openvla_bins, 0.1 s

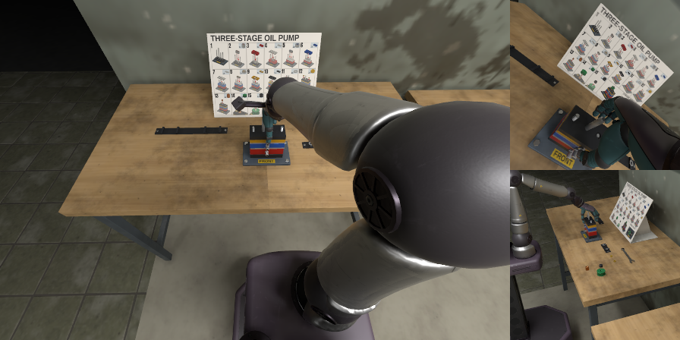R 41 -129 671, -2 57 82, -4 -82 57, 67, tips 14 6 124, 21 88 126, 4 87 126, -12 87 122, -27 87 110. Camera 594, 0 -57 -82

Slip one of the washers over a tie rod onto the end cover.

128 123 121 128 128 128 177 128 128 128 128 128 128 128 128 128 128 128 128 128 128 128
